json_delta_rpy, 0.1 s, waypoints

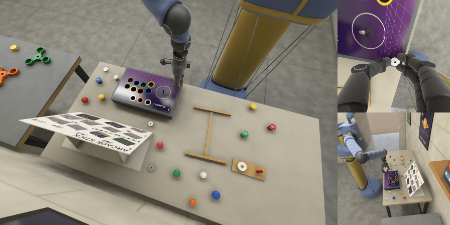R 518 -334 81, 0 0 -100, -97 -24 0, 13, tips 0 -18 176, 15 17 178, -15 17 178. Base. Camera 971 -183 765, -36 -17 -92, -40 92 -1

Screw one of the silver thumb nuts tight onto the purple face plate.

{"arm": {"position": {"x": -0.1, "y": -0.8, "z": 0.0}, "rotation": {"roll": -0.3, "pitch": 0.0, "yaw": -35.3}, "grip": 0.00, "thumb": {"thumb_x": 0.0, "thumb_y": 8.3, "thumb_z": -3.0}, "index": {"index_x": 0.0, "index_y": -6.0, "index_z": -2.0}, "middle": {"middle_x": 0.0, "middle_y": -5.1, "middle_z": -1.3}}}
